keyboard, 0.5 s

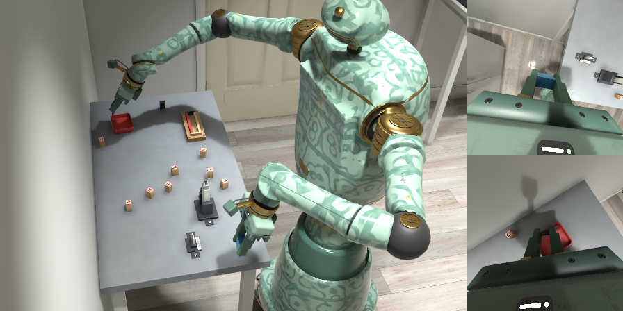R -369 1116 1528, -55 83 4, 9 1 100, 18. L 50 1015 850, -32 94 -7, -23 -1 97, 31. Base. Camera 1205, 2 65 76, 100 -3 0

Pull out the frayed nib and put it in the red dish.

R> d9 f42 w4 e1 x18 L> x29
